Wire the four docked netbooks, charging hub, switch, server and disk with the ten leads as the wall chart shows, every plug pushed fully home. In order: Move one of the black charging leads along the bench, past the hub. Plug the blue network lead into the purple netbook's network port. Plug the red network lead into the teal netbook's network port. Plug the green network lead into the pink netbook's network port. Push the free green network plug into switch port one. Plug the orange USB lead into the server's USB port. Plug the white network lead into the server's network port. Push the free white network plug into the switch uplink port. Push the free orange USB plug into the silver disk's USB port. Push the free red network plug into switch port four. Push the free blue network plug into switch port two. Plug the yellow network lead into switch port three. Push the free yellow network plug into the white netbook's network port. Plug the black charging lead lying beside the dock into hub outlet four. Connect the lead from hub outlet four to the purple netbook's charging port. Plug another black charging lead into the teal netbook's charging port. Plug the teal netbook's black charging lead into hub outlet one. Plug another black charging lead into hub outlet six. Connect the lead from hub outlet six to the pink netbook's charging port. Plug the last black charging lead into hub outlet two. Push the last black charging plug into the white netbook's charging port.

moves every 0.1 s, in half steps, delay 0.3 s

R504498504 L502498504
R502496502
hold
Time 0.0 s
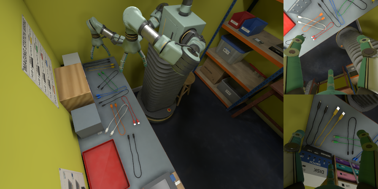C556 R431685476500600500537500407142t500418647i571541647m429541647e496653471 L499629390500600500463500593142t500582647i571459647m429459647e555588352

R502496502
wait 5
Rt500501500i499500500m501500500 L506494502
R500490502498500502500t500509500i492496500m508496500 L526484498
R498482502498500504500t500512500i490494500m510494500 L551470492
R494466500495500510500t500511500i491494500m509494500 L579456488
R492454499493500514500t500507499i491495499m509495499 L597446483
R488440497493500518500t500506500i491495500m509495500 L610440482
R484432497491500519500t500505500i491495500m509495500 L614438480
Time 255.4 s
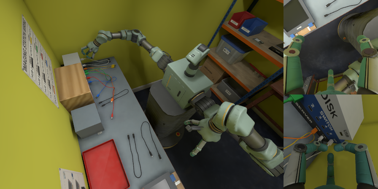C556 R401694477431570483439455565019t500483632i515509632m484509632e507663512 L580650292500600500452500587142t500582647i571459647m429459647e635627267

R600488397501454490500
R596494395501452490500
R592500392501452490500
R588504392503452490500
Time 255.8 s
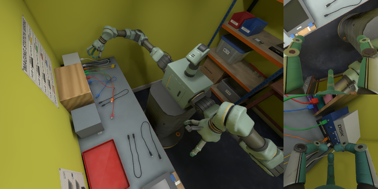C556 R418686464438573469425457550019t500483632i515509632m485509633e512666516 L580650292500600500452500587142t500582647i571459647m429459647e634627267

R582508390503452490500
R578510389503450490500
R574514387503452492500
R572518385505452492500e462462465
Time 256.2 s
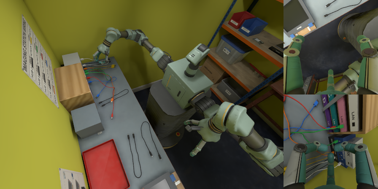C556 R433686446452576455412461528019t500483632i515509632m485509633e511665516 L580650292500600500452500587142t500582647i571459647m429459647e634627267

R571522383505452492500e455454455
R567524380505454492500e450452446
R563530380504454494500
R561542382504458494500
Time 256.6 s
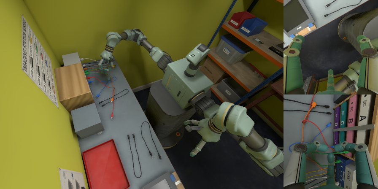C556 R446689427469579447406465502019t500483632i515509632m485509633e507661511 L580650292500600500452500587142t500582647i571459647m429459647e634627267

R556554388504460494500
R547568405504466496500
R535580428502470496500
R521582457502476498500
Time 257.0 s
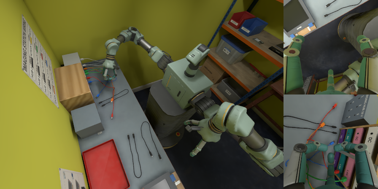C556 R456694408487581443408469477019t500483632i515509632m485509633e498654502 L580650292500600500452500587142t500582647i571459647m429459647e634627267

R512576479502482498500
R507562492502488498500
R504546498500492500500
R502528500
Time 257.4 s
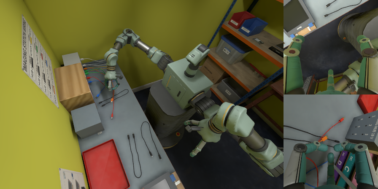C556 R463706394499583444413472460019t500483632i515509632m485509633e490654492 L580650292500600500452500587142t500582647i571459647m429459647e634627267

hold
hold
R502498502
hold
